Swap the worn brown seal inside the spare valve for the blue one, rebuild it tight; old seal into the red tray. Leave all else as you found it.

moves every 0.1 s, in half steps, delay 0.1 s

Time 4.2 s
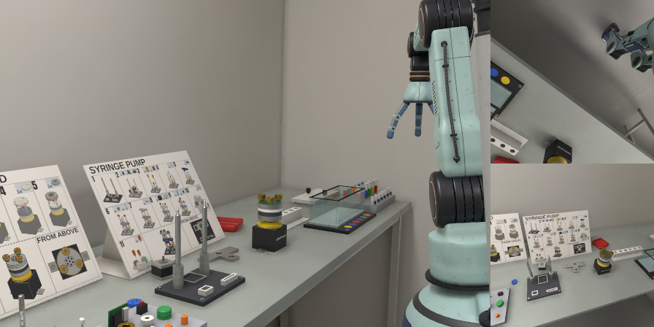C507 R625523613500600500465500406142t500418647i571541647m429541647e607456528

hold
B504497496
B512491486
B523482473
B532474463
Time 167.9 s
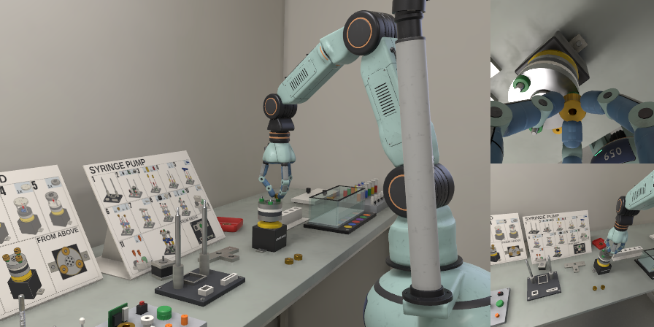C507 R526567611500600500592500461016t500484646i514508646m486508646e574460555

R500502502500568500500t500503499i496498498m504498498
R500502500500526500500t500499500i501500500m499500500
Rt500497500i503502500m497501500
hold
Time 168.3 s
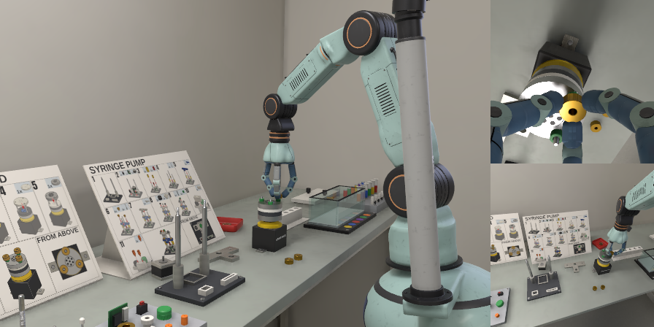C507 R526567611500600500575500434020t500482646i516509647m485509646e574460555

hold
Rm499501500
R500500500500492500500t500499500i501500500m499501500
R500500500500454500500m499501500
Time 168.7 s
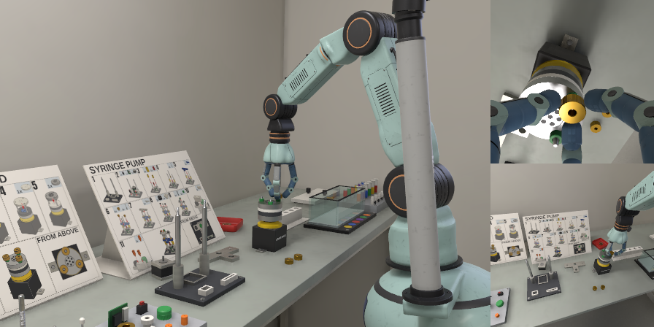C507 R526567611500600500577500436024t500480646i518510646m483510646e574460555

R500500500500412500500t500499500i501500500m499501500
R500500500500392500500
R500498500500388500500
R500498500500388500500
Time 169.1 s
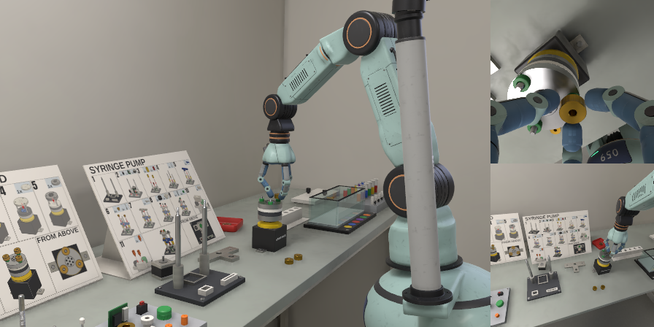C507 R526567611500600500600500505025t500479646i518510646m482510646e574460555

R500500500500386500500
R500502500500388500500
R500500502500386500500
R500500502500388500500
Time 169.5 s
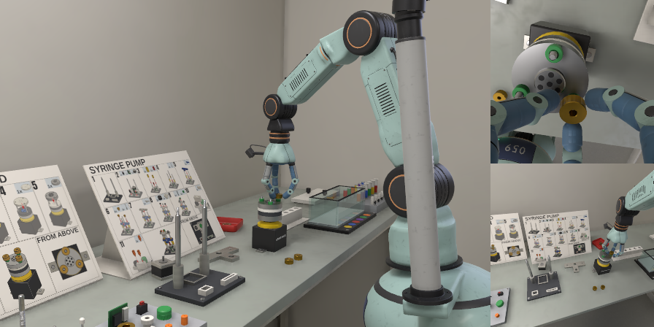C507 R526567611500600500561500579026t500479646i518510646m482510646e574460554

R500500500500388500500
R500500500500390500500
R500500500500388500500
R500500500500386500500
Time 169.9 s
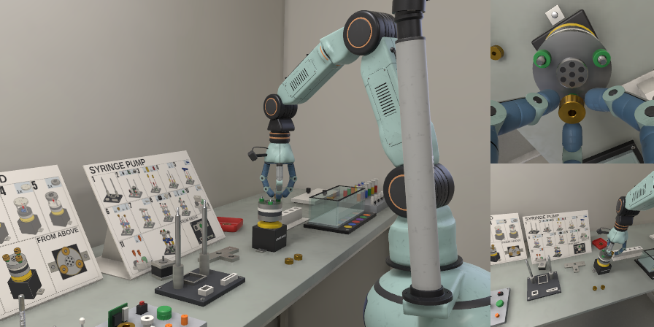C507 R526567611500600500481500598026t500479646i518510646m482510646e575460554

R500500500500388498500
R500500500500388498500
R500500500500390500500
R500500500500388500500
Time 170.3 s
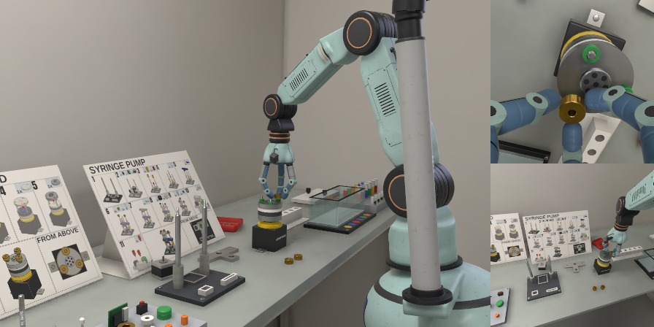C507 R526567611500600500414500551026t500479646i518510646m482510646e575460554

R500500500500386500500
R500500500500386500500
R500500500500388500500
R500500500500388498500
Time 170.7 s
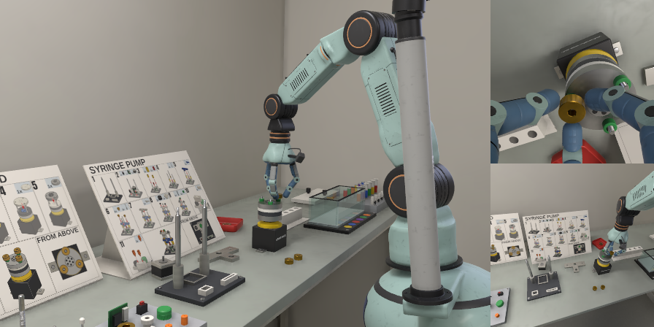C507 R526567611500600500405500468026t500479646i518510646m482510646e575460554

R500500500501390498500
R500500500502388500500
R500500500500386500500
R500500500500386500500
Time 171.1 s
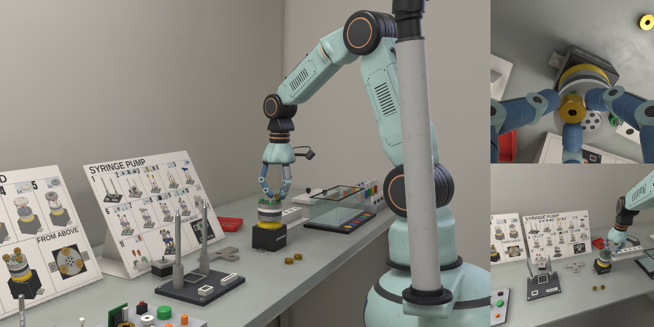C507 R526567611500600500460500408026t500479646i518510646m482510646e574460554

R500500500500386500500
R500500500500388500500
R500500500500396500500t500504500i496498500m504498500
R500500500500434500500
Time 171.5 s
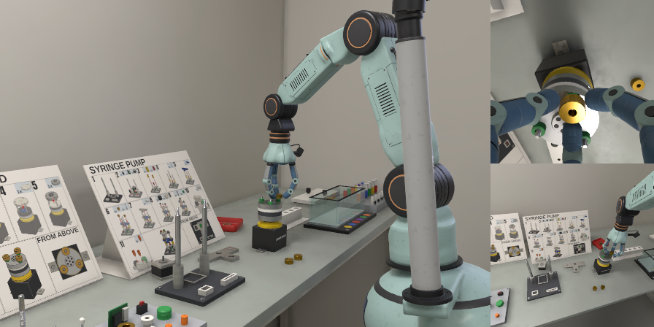C507 R526567611500600500541500409024t500480646i518510647m483510646e575460554

R500500500500474500500t500504500i496498500m504498500
Rt500499500i499500500m504497500
Rt500503499i496497498m504498498
Rt500507497i490494495m509495495
Rt500509496i489493494m510494494
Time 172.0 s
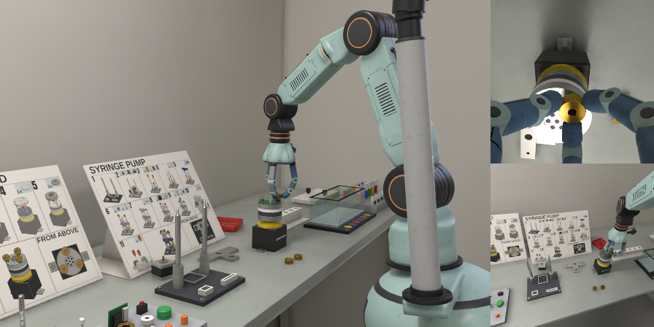C507 R526567611500600500551500414018t500483646i515509647m486508646e575460554

R500500500500508500500
R500500500500546500500
R500500500500588500500
R500500500500608500500i489494494
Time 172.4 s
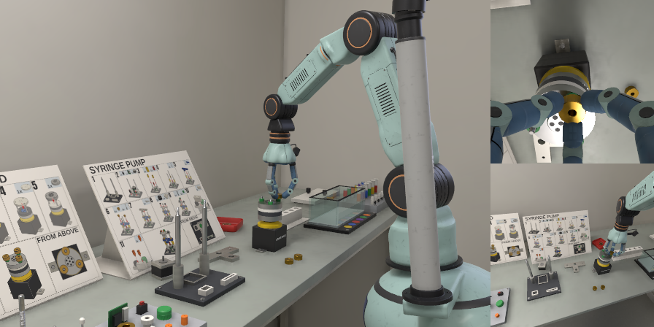C507 R526567611500600500520500402017t500483646i515508646m486508646e575460554

R500500500500612500500t500509496i487494494m511493494
R500500500500612500500t500510495i486493492m512492492
R500500500500612500500t500511495i485493492m513491492
R500500500500612500500
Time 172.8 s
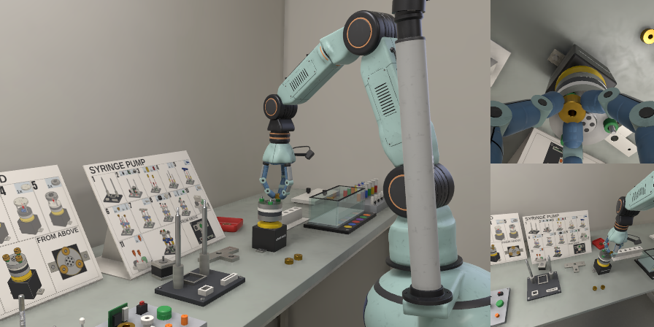C507 R526567611500600500439500421017t500484646i515508646m487508646e574460554

R500498500500612500500
R500498500500614500500
R500500500500612502500
R500500500500612502500
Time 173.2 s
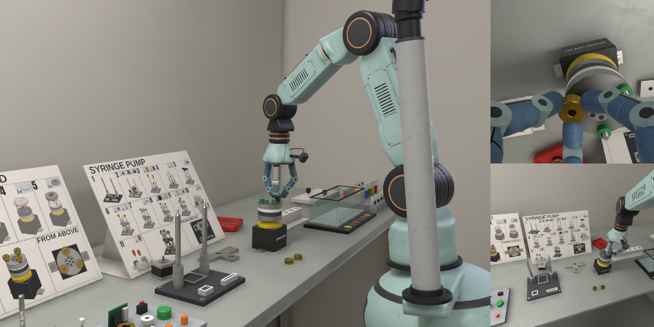C507 R526567611500600500400500494017t500484646i515508646m487508646e574460554

R502498500498612500500
R500500500498612500500
R500500500500612500500
R500498500500614500500
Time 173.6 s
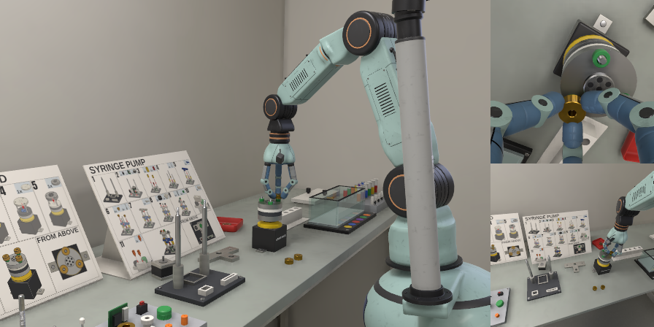C507 R526567611500600500429500570017t500484646i515508646m486508646e574460555

R500500500500614500500
R500500500500612502500
R500498500502612501500
R500498500500612500500
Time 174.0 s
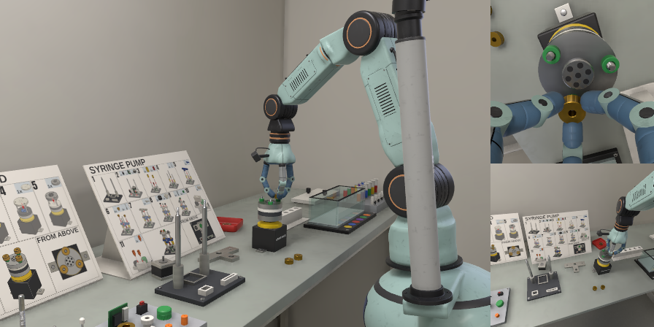C507 R526567611500600500506500600017t500484646i515508646m486508646e575460554

R500500500500612500500
R500500500500612500500
R500498500500612500500
R500500500500612500500
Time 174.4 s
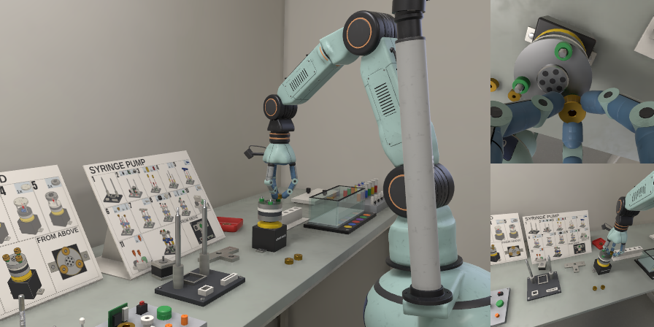C507 R526567611500600500578500562017t500484646i515508646m486508646e574460555

R500500500500614500500
R500498500500614502500
R500500500500614500500
R500500500500612500500
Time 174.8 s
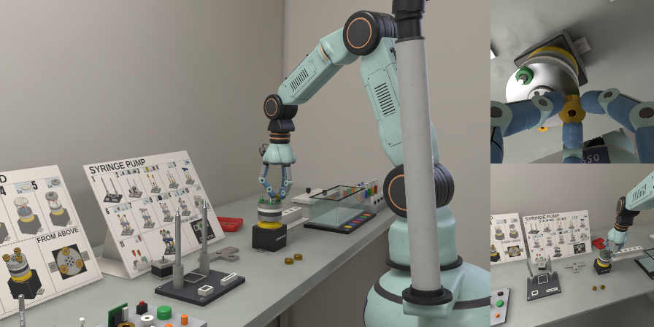C507 R526568611500600500598500481017t500484646i515508646m486508646e574460555

R500498500500604500500t500508497i489494495m510493495
R500498500500568500500t500503499i496498498m503497498
R500500500500526500500t500499500i501501500m499500500
R500500500t500497500i502502500m498501500
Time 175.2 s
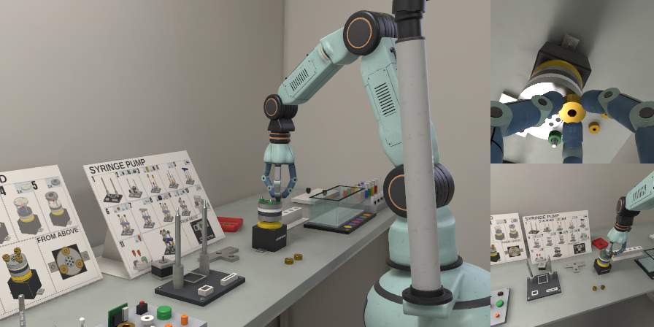C507 R526567611500600500576500435019t500483646i516509646m485509646e574460555

hold
hold
hold
R500500500500454500500
R500500500502406500500
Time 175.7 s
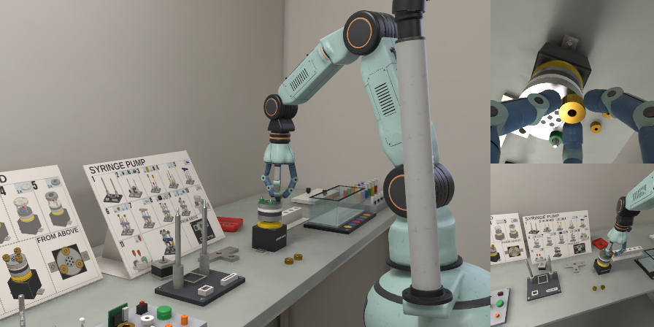C507 R526567611500600500578500438023t500480646i517510646m484510646e575460555

R500500500502388500500i501500500m498501500
R500500500500386498500t500499500
R500500500500388498500
R500500500500390500500
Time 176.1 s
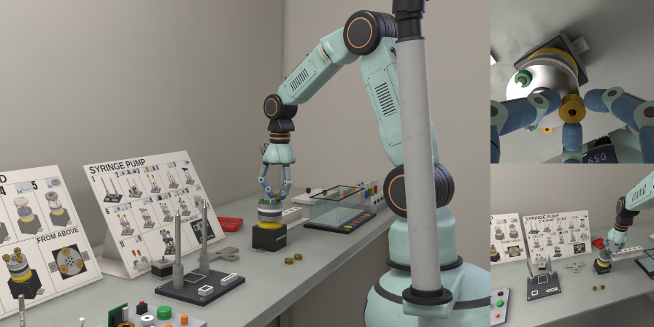C507 R526567611501600500599499516024t500480646i518510646m483510646e574460555

R500500500500388500500
R500500500500388500500
R500500500500386500500
R500500500500388500500
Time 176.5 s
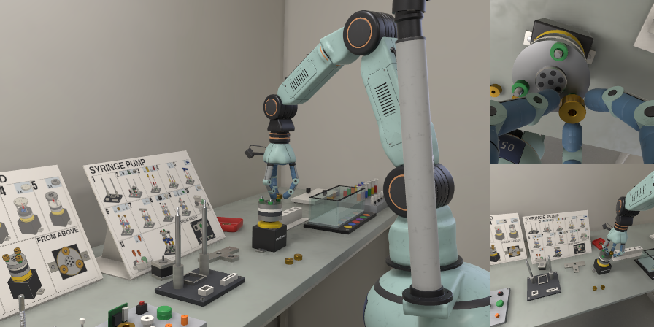C507 R526567611500600500553500585025t500479646i518510646m482510646e575460554

R500500500500386498500
R500500500500388498500
R500500500500388500500m499500500
R500500500500388500500t500499500
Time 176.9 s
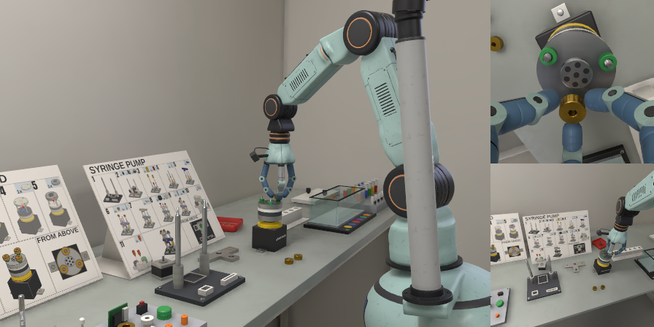C507 R526567611500600500471500596025t500479646i518510646m482510646e575460554

R500500500500388498500
R500500500500388498500
R500500500500386500500
R500500500500388500500
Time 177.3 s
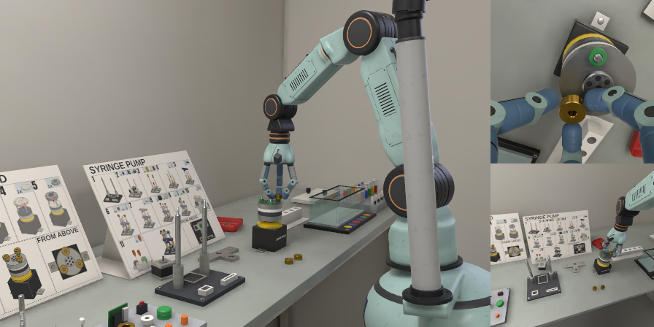C507 R526567611500600500409500541026t500479646i518510646m481510646e575460554

R500500500500388500500
R500500500500386500500
R500500500500388498500
R500500500500388498500
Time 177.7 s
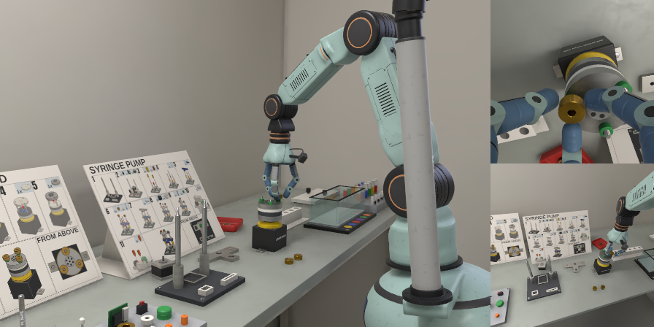C507 R526567611500600500409500458026t500478646i518510646m481510646e574460555

R500500500500388500500
R500500500500386500500
R500500500502388500500
R500500500500388500500
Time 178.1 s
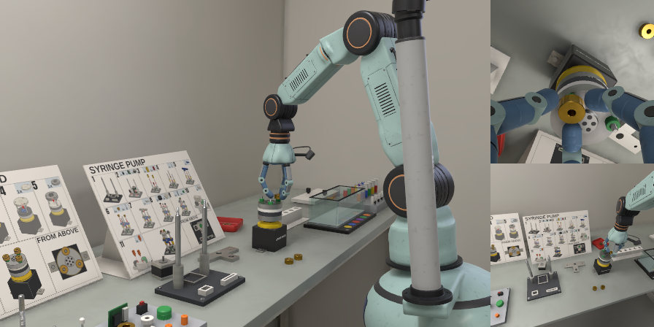C507 R526567611500600500471500404026t500478646i518510646m481510646e574460554

R500500500500388500500
R500500500500394500500t500504500i496498500m504498500
R500500500500434500500
R500500500500474500500t500504500i496498500m504498500
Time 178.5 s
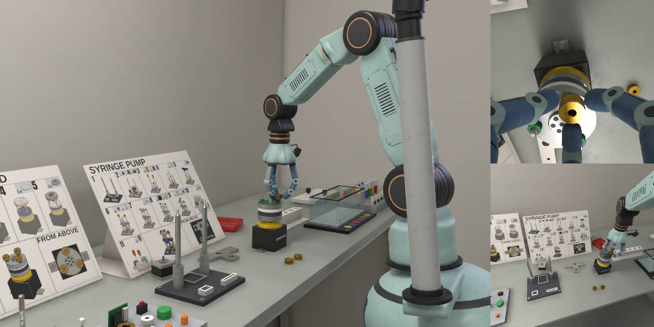C507 R526567611500600500547500412023t500480646i516509647m483510646e574460555

Rt500505500i498499500m504498500
Rt500502499i497498498m503499498
Rt500506497i491494495m509495495
Rt500508496i489493494m511494494
R500500500500508500500
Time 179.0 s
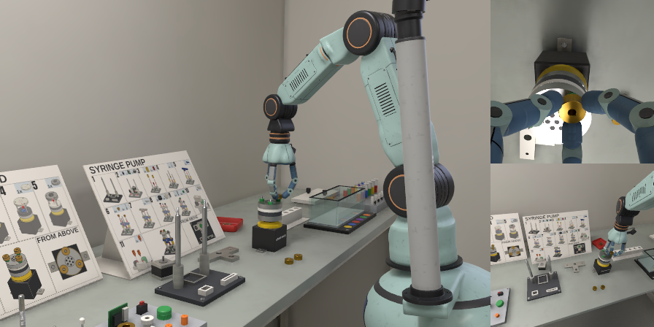C507 R526567611500600500552500415018t500483646i514508646m485508646e574460555

R500500500500548500500m510495495
R500500500500590500500
R500500500500610500500t500508496
R500500500500610500500t500509496i487494494m511494494
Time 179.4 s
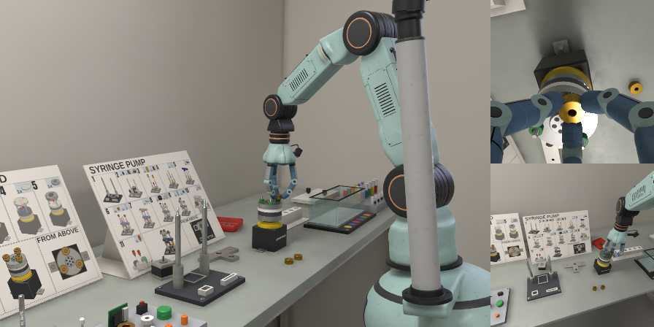C507 R526568611500600500509500400017t500483646i514508646m486508646e574460555

R500500500500612500500t500510495i486493492m513493493
R502498500500612500500i485492492m513492493
R502498500500612500500t500510495
R500500500500612500500i486492492
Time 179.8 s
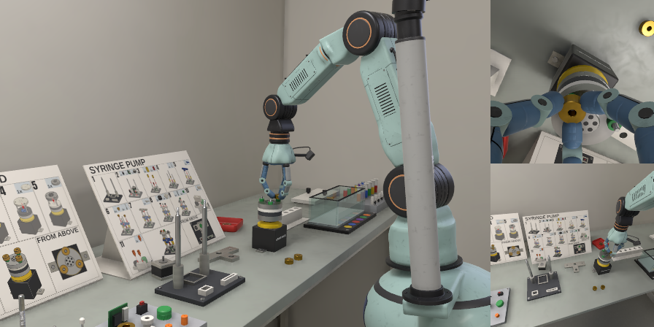C507 R526568611500600500431500428017t500483646i514508646m486508646e574460555

R500500500500612500500
R500498500500614502500
R500498500500612502500
R502498500500612500500
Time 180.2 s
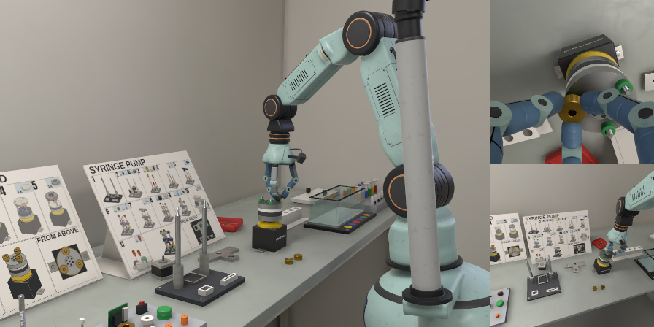C507 R526568612500600500400500504017t500483646i514508646m486508646e574460555

R500500500500612500500
R500500498500612500500
R500498498500614502500
R500498500500614502500
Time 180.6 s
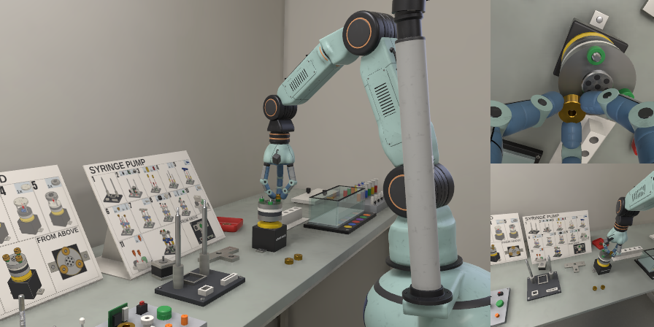C507 R526568611500600500437500577017t500483646i514508646m486508646e574460555

R500498500500612500500
R500498500500612500500
R500498500500614502500
R500498500500614502500
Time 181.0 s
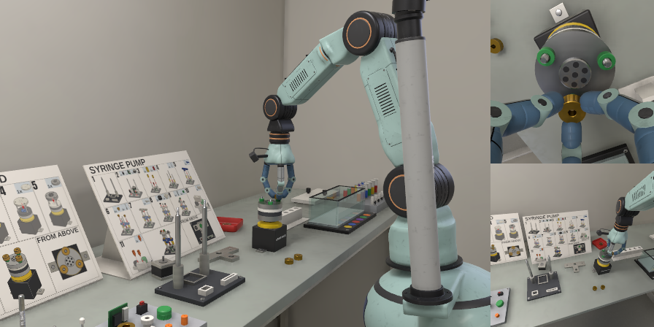C507 R526568611500600500516500599017t500483646i514508646m486508646e574460555

R500498500500612500500
R500500500500612500500
R500498500500612502500m514494493
R500498500500612502500
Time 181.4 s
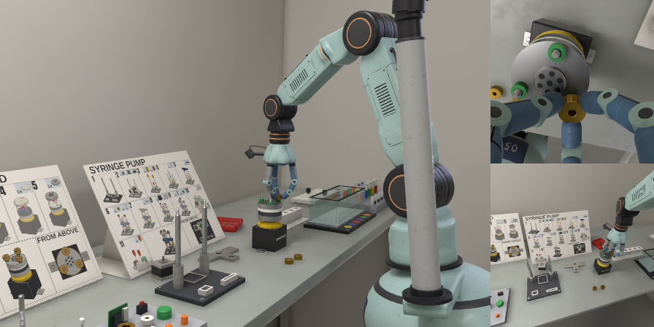C507 R526568611500600500585500553017t500483646i514508646m486508646e574460555

R500500500500612500500
R500498500500612500500
R500498500500614500500
R500498500500606500500t500508497i489494495m510495495
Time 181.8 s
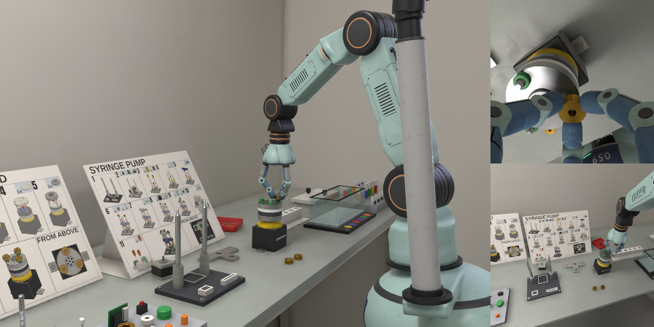C507 R526568611500600500596500471017t500483646i514508646m486508646e574460555

R500498500500568500500t500503499i496498498m504498498
R500498500500526500500t500499500i501501500m499501500
R500500500500506500500t500497500i502501500m498501500
Rm498501500
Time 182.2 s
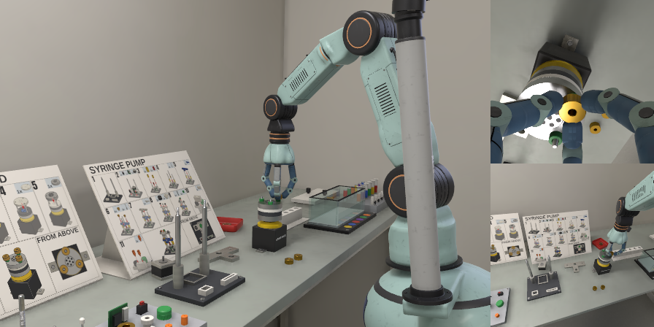C507 R526568611500600500576500435020t500482646i516509647m485509646e574460555

hold
Rt500500499
R500500500500492500500t500500499i501501500m499500500
R500500500500452500500t500499500m499501500
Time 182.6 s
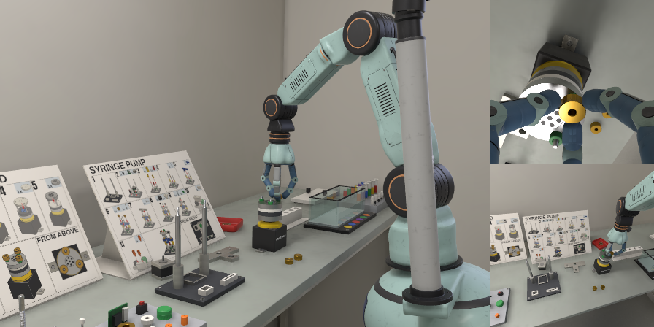C507 R526568611500600500577500436023t500480645i517509646m483510646e574460555

R500500500500412500500t500499501i501501500m499501500
R500500500500392500500t500499501i501501500m499501500
R500500500500388500500
R500500500500388500500
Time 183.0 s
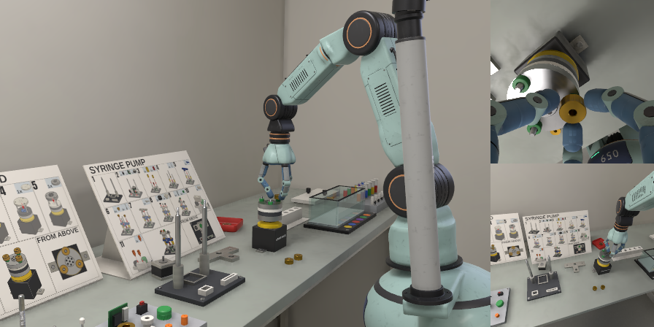C507 R526568611500600500600500506025t500479646i518510646m482511646e574460555

R500500500500388500500
R500500500500388500500
R500500502500386500500
R500500502500388500500
